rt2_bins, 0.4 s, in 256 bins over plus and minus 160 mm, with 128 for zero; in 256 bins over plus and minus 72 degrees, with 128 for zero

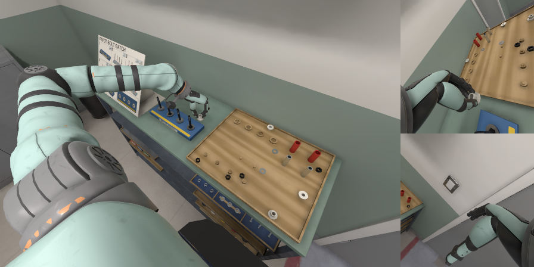R 405 -351 507, 0 0 -100, 100 0 0, 81, tips 13 -10 103, 18 89 104, 3 90 105. L 434 368 134, 0 0 -100, -78 63 0, 9, tips 13 -27 105, 21 -49 106, 5 -47 105. Base. Head 40 47. Camera 98 52 583, 45 44 -77, 64 -76 -6

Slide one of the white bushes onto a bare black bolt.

0 128 128 128 128 128 128 0 128 128 128 128 128 128 128 128 128 126 200 142 128 128 126 255 128 128 128 128 128 128 128 128 128 128 128 128 128 128
